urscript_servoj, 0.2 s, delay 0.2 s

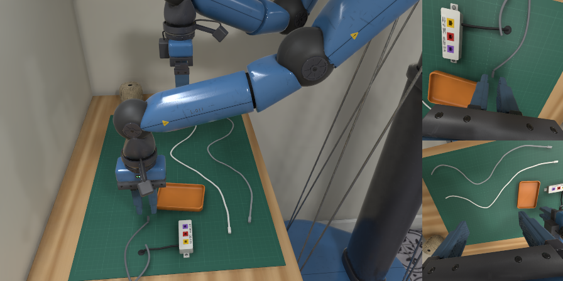R joints -27 28 87 0 -115 27, 532 11 222, 0 0 -100, 0 100 0, 94. L joints -1 36 40 0 -76 -89, 622 206 39, 0 0 -100, 100 0 0, 20. Torso joints 845. Camera 534 767 617, -8 -81 -59, -100 9 1
servoj([-0.4641, 0.4855, 1.5257, 0.0000, -2.0104, 0.4644]) # right
rq_move(0) # right
servoj([-0.0199, 0.6281, 0.6963, -0.0038, -1.3247, -1.5515]) # left
rq_move(201) # left
set_torso([0.845])

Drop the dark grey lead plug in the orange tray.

servoj([-0.0195, 0.6493, 0.6150, -0.0035, -1.2636, -1.5501]) # left
